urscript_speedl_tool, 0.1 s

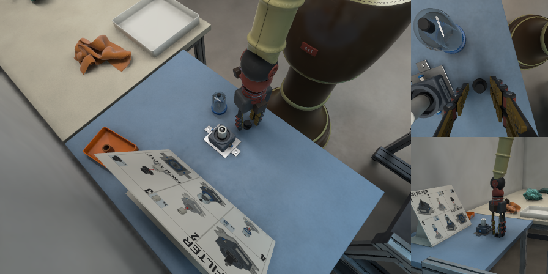R 95 690 374, 0 100 1, 88 -1 48, 45. Base. Camera 717, -6 90 42, 100 6 0

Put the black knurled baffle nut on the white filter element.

speedl(in_tool([0.003, -0.007, 0.005, 0.06, -0.05, 0.00]), a=5)
rq_move(246)
set_base([0.000, 0.000, 0.00])
